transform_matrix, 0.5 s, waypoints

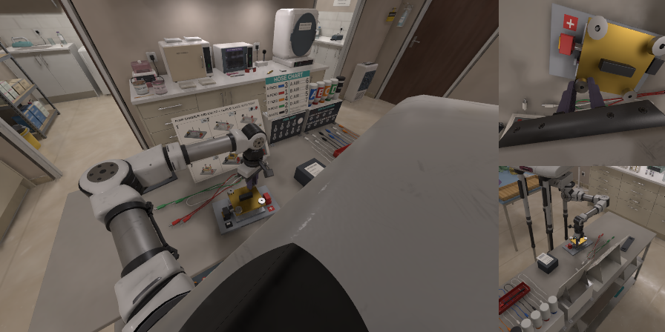R 535 -356 91, 0 0 -100, -10 99 0, 22. Base. Camera 230 -56 602, 53 -49 -69, -68 -73 0
matrix: -0.995 -0.104 0.005 0.535 -0.104 0.995 0.001 -0.356 -0.005 0.001 -1.000 0.091; gripper: 0.022
base: 0.000 0.000 0.000

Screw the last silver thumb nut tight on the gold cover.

matrix: -0.460 0.888 0.003 0.534 0.888 0.460 0.001 -0.357 0.000 0.003 -1.000 0.091; gripper: 0.017
base: 0.000 0.000 0.001
